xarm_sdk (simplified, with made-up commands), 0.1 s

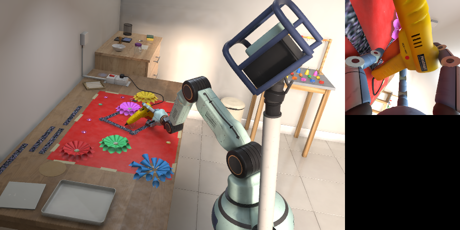R 425 -620 824, 59 -79 -18, -14 -31 94, 80, tips 0 -52 147, 64 36 148, -16 10 146. Base. Camera 218 1137 1722, 4 -89 -45, -99 -11 13
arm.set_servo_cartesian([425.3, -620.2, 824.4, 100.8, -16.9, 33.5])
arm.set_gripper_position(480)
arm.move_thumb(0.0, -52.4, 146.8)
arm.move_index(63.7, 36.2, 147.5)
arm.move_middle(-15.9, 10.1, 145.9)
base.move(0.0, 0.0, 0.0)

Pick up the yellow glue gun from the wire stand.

arm.set_servo_cartesian([425.0, -618.3, 859.2, 100.6, -16.7, 34.1])
arm.set_gripper_position(387)
arm.move_thumb(0.0, -46.7, 146.6)
arm.move_index(53.1, 30.8, 150.2)
arm.move_middle(-7.1, 4.1, 140.9)
